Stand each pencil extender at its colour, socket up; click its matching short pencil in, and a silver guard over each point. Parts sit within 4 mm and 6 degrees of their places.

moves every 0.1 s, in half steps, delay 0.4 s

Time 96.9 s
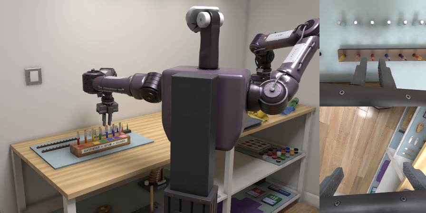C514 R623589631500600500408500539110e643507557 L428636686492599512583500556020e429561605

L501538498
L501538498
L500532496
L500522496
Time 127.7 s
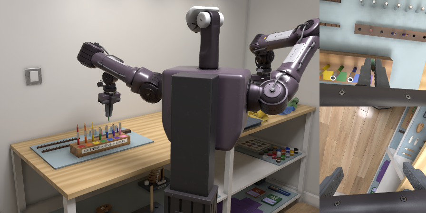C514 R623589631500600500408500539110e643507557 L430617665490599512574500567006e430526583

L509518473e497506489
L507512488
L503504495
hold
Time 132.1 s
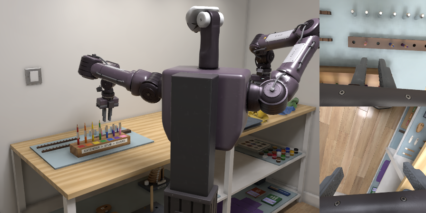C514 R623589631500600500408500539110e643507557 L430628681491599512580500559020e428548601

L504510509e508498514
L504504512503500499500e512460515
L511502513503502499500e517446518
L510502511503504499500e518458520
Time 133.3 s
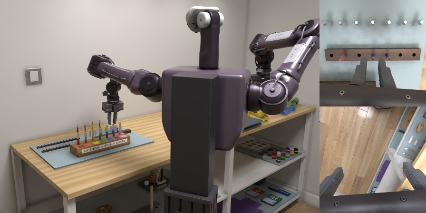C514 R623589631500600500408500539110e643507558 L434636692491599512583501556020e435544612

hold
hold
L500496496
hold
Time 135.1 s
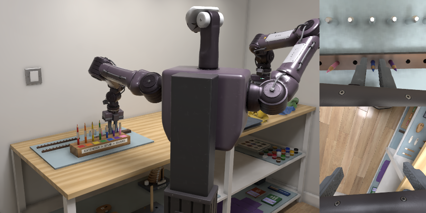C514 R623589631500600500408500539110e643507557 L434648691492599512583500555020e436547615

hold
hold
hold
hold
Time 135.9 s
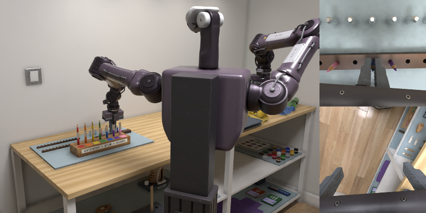C514 R623589631500600500408500539110e643507557 L434648691492599512584500555006e436547615

L495428469500496500500
L495450462500496500500e483500471
L496462460499496502500e489482472
L496462460499496502500e494464471
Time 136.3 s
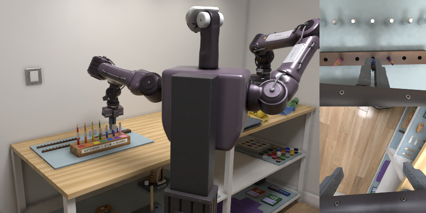C514 R623589631500600500408500539110e643507557 L434638690492599513584500555006e433546609

L495460447500494500500e497442458
L493458428500492500500e497432440
L490456412500492500500
L489458407500492500500
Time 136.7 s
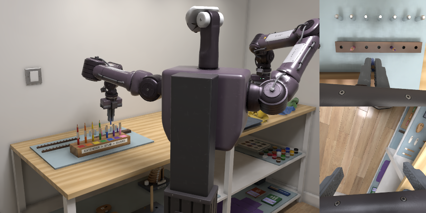C514 R623589631500600500408500539110e643508558 L433627684491599513582500558006e429543602

L495466412498490499500
L504482425498492499500
L510500445
L513514468
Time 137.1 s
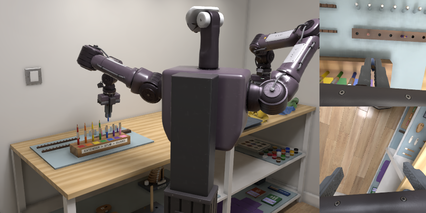C514 R623589631500600500408500539110e643507557 L431618668490599513578500562006e429528585

L510516483
hold
hold
hold
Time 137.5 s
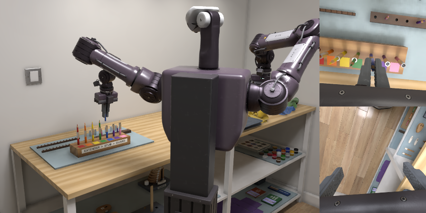C514 R623589631500600500408500539110e643508558 L432615654490599512575500566006e430524575

L502506497
L502514497
L502516497
L502514497
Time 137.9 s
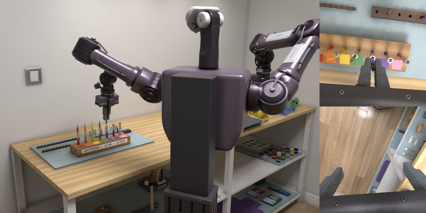C514 R623589631500600500408500539110e643508558 L433617653490599511576500566006e430524574

L502508497
hold
L499498497
hold
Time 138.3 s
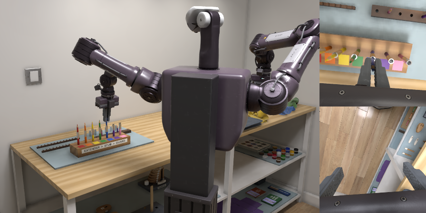C514 R623589631500600500408500539110e643508558 L433620652490599511576500566006e429525575

L501500498
L502508497
L502516497
L502520497
L499520497
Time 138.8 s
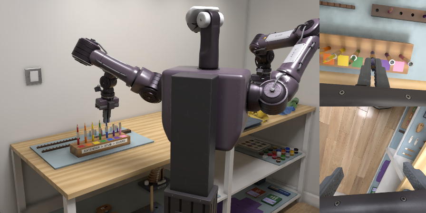C514 R623589631500600500408500539110e643508558 L433621652490599512576500566006e429526576

L499516497
L500522496
L500522496
hold
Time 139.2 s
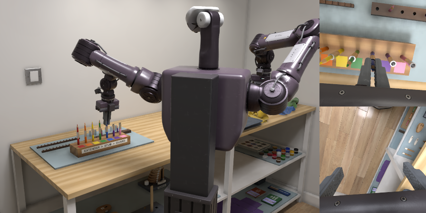C514 R623589631500600500408500539110e643507558 L433624653490599512576500566006e429526577

hold
hold
L500508496
L500500496498500499514
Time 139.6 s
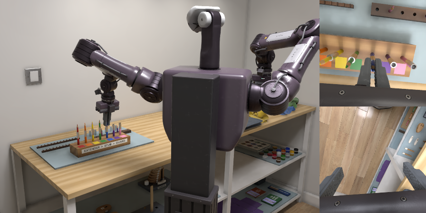C514 R623589630500600500408500539110e643508558 L433625653489599513575500566006e428527577

L499498497
hold
hold
L502494497
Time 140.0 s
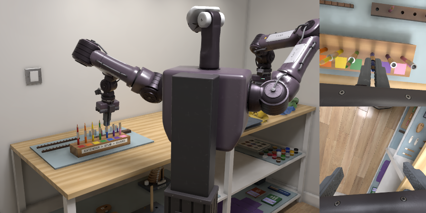C514 R623589631500600500408500539110e643508558 L433625653490599512576500566006e429527577

L494488506
L485482521
L484480549500502500500
L489486575500504500500
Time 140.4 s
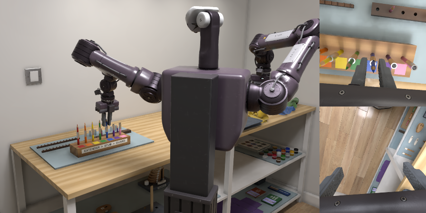C514 R623589631500600500408500539110e643508558 L433625653490599512576500566020e429526577

L509502590500508500500
L526518588500508500500
L526518565500506500500
L517510538502504501500
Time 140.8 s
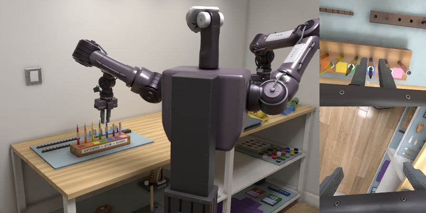C514 R623589630500600500408500539110e643507558 L430622661490599512576500565020e428530585

L514506527502504501500
L513506524
L509508524500502500500e510530534
L509508527500504500500
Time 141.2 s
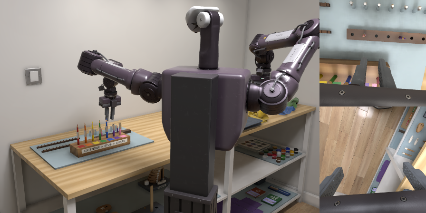C514 R623589631500600500408500539110e643507558 L434625678491599512579500561020e428541599

L514514534502504501500
L517518541502504501500e541454548
L521522543500506500500e552448553
L519524538501506498500e550464552
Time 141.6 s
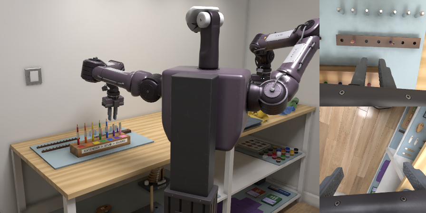C514 R623589631500600500408500539110e643507558 L436627684491599512581500559020e430547606

L514528523
L506524509
L502510501
hold
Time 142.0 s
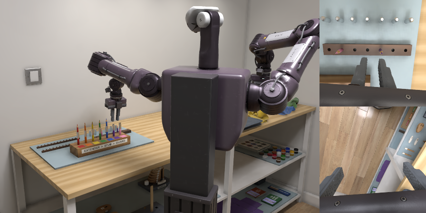C514 R623589631500600500408500539110e643508557 L440632694491599512583500556020e440538616

L500496496
hold
L500504496
L500516496
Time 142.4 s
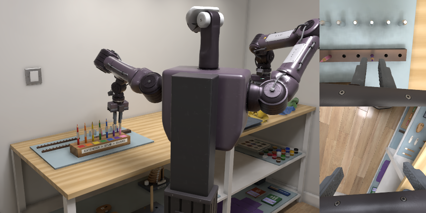C514 R623589631500600500408500539110e643507557 L441636697492599512583500556020e441539618

L500528496
L499536497
L499538497
L500532496
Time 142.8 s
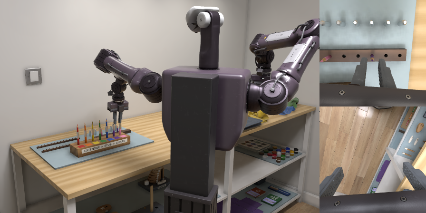C514 R623589631500600500408500539110e643507557 L441637697492599512583500556020e441539619

L500520496
L502506497502502501500
hold
hold
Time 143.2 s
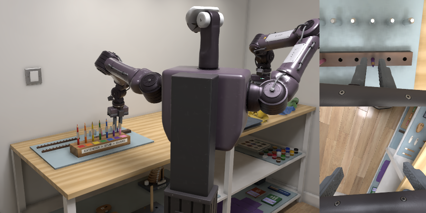C514 R623589631500600500408500539110e643507557 L441646697492599512583500556020e442542621

L499498497500500500480
L499498497
hold
hold
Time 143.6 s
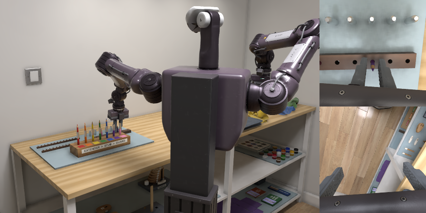C514 R623589631500600500408500539110e643507557 L441648697492599513584500555020e442543621

hold
hold
hold
hold
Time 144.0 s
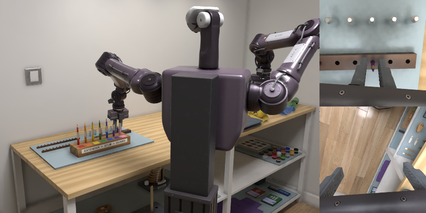C514 R623589631500600500408500539110e643507557 L441648697492599513584500555012e443543621

hold
hold
L500476496
L501450494
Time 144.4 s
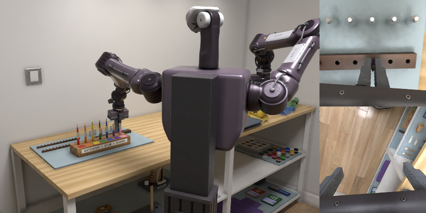C514 R623589631500600500408500539110e643507557 L441648697492599513584500555006e443543621

L500420481500498500500
L498402466
L494418452500496500500e462504451
L494446445e463518454
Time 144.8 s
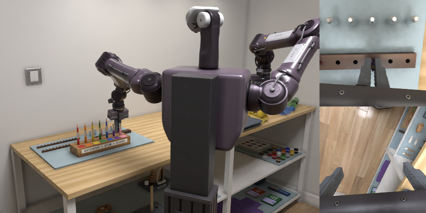C514 R623589631500600500408500539110e643507557 L441645697492599513584500555006e441541619

L494462445e476500459
L495462443499498502500e487470459
L496460434499496502500e496442449
L496458422500496500500e505424438
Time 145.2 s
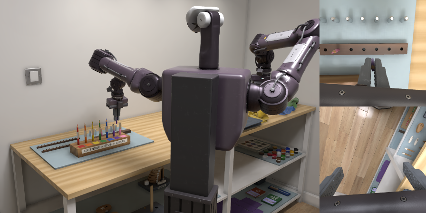C514 R623589630500600500408500539110e643507557 L440627689492599513582499557006e433541608

L495464415500494500500e506434433
L500472416
L506488429498498499500
L512508453498498499500
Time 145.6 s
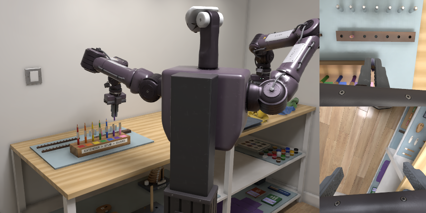C514 R623589631500600500408500539110e643508557 L439619677491599513581500558006e431529595

L513518475
L509512489
hold
hold
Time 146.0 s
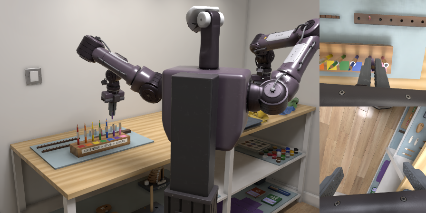C514 R623589630500600500408500539110e643507558 L439615661491599513580500560006e431523582

hold
L502506497
L501514498
L501516498
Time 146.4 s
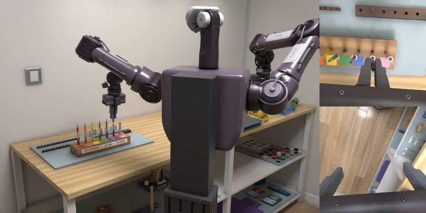C514 R623589631500600500408500539110e643507558 L441617659491599512579500561006e431523582

L500514496
hold
L502500497
hold
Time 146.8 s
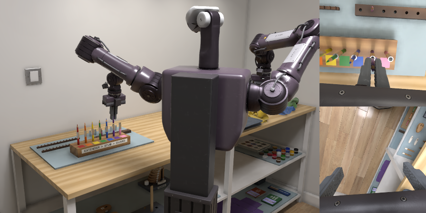C514 R623589631500600500408500539110e643507558 L441620659491599512580500561006e431524583

L501498498
hold
hold
hold
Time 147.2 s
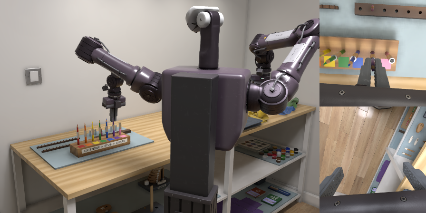C514 R623589631500600500408500539110e643507558 L441621659491599512579500561006e431524583

L501498498
hold
hold
L501500498
L502508497
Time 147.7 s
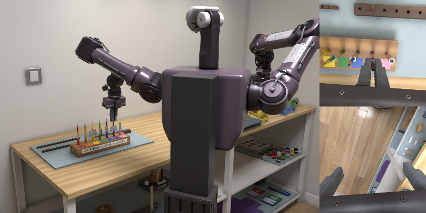C514 R623589631500600500408500539110e643507558 L441621659491599512579500561006e431524583

L500516496
L500520496
L501520498
L501518498
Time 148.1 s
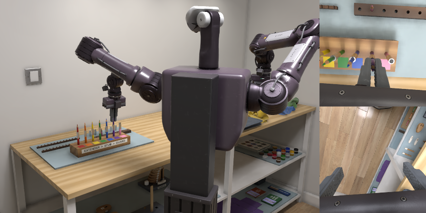C514 R623589631500600500408500539110e643507558 L441622659491599512579500561006e430525583

L500522496
L500522496
hold
hold
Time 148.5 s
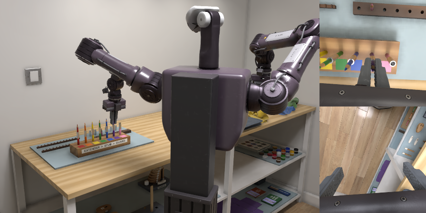C514 R623589630500600500408500539110e643507558 L441625659490599513579500561006e430526584

L500510496
L500500496498500499514
L500498496
hold
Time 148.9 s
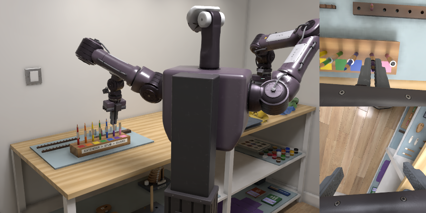C514 R623589630500600500408500539110e643507558 L441625659490599513579500561006e430526585

hold
hold
hold
L500494500
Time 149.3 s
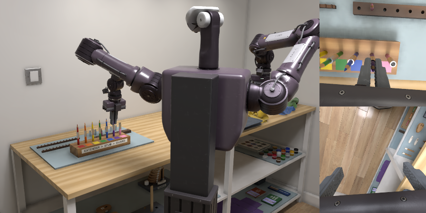C514 R623589631500600500408500539110e643507558 L441626659491599512579500561020e430526584

L490486513
L476482528
L455492550500504500500
L437508569500506500500
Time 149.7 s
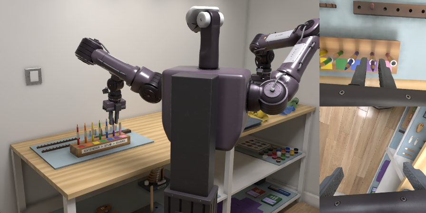C514 R623589631500600500408500539110e643507558 L441625659491599512579500561020e430526584

L432536573500508500500
L437556565500508500500
L456556541
L478542517502502501500
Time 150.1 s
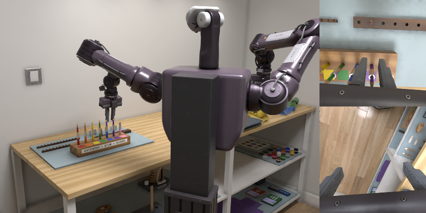C514 R623589631500600500408500539110e643507558 L431624670491599513581500559020e430529592

L493520503502502501500
hold
hold
hold
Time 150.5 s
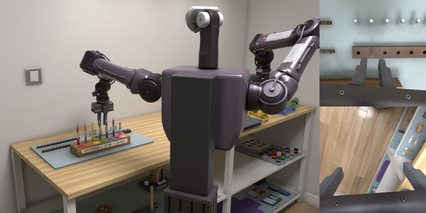C514 R622589631500600500408500539110e643507557 L421636681492599512583500556020e430541601

L499512497
L500526496
L501534494
L501538494
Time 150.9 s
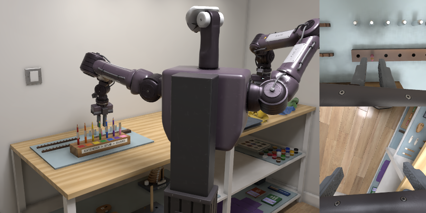C514 R623589631500600500408500539110e643507558 L421636681492599513583500555020e430541602

L500536496
L502526497
L502512497
L500502496
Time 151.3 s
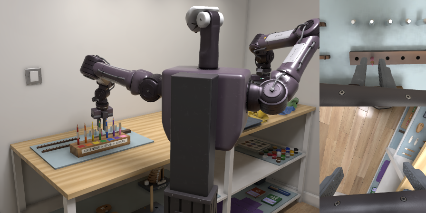C514 R623589631500600500408500539110e643507558 L421643681492599513583500555020e429544603

hold
L501496494500500500480
L502496497
hold
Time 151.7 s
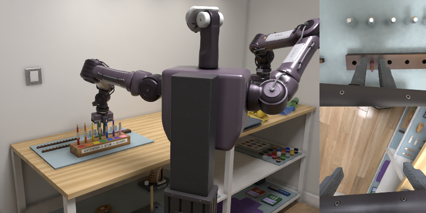C514 R623589631500600500408500539110e643507558 L421648681492599513583500555020e429548604

hold
hold
hold
hold
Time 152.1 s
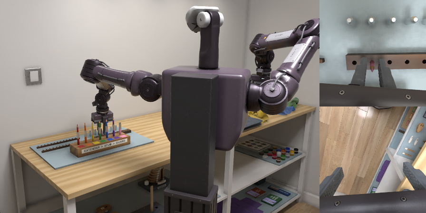C514 R623589631500600500408500539110e643507558 L421648681492599512583500555015e429549604

hold
hold
hold
L502496492
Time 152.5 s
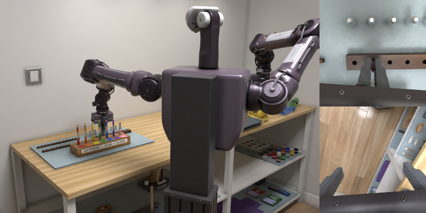C514 R623589631500600500408500539110e643507558 L421648681492599512583500555006e429549604

hold
hold
L501480494
L504456493
